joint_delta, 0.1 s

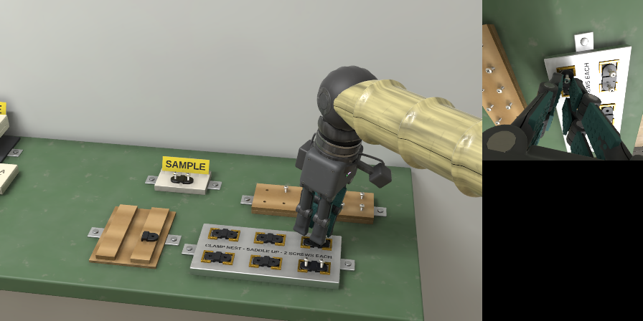R joints 107 32 68 85 -69 -71 -33, 858 -98 846, 2 16 -99, -98 18 1, 12. Torso joints 495. Camera -6 -358 1533, 77 34 -54, 41 -91 0

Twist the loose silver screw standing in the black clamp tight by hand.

R479500530484514454246500
